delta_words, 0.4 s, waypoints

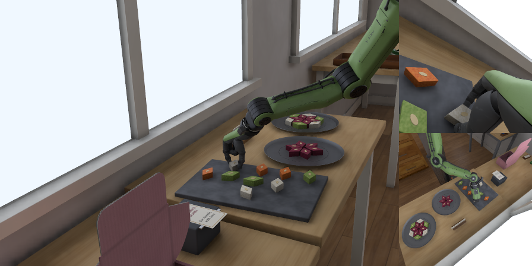R 88 587 1317, 3 100 2, -66 0 76, 17, tips 15 25 125, 15 70 126, 6 43 74, -10 40 66. Base. Camera 622, -2 34 94, 100 5 0

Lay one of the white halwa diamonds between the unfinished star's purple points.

R up 7 near 1 tipaway 0 close 16t501508499i501491499m500500496r500500496 B500500500
